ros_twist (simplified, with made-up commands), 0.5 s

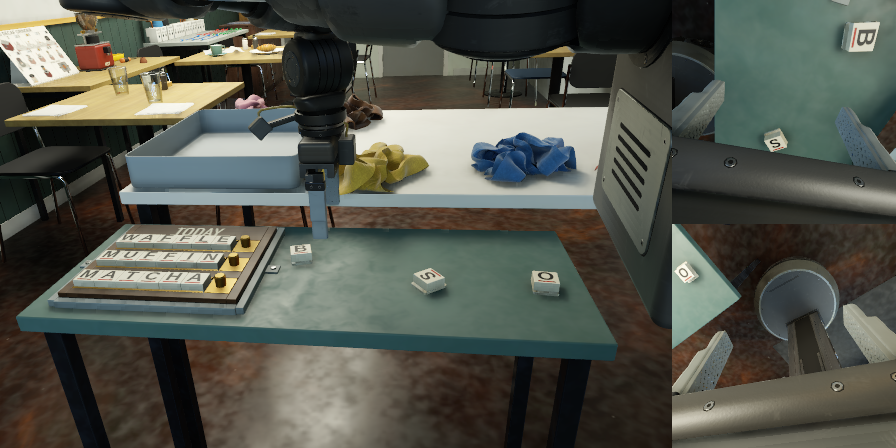R 322 -78 330, 0 0 -100, -26 -97 0, 110. L 375 472 132, 0 0 -100, 99 11 0, 110. Base. Camera -294 274 437, 87 24 -42, 25 -97 -5

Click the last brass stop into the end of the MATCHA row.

finished: true
